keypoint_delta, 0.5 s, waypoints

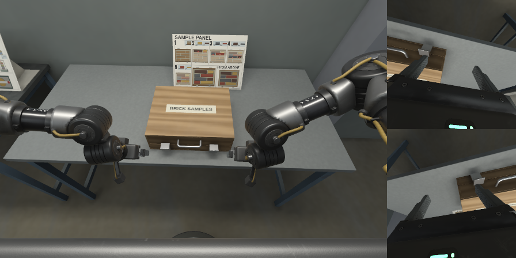R 193 615 320, 1 90 44, -100 0 3, 108. L -236 616 331, 2 89 45, -100 0 4, 109. Base. Head 0 54. Camera 782, 0 81 58, 100 0 0

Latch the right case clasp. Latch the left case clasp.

R506498500499501498499501498 L495498500499501500499502500 B500500500 E500500
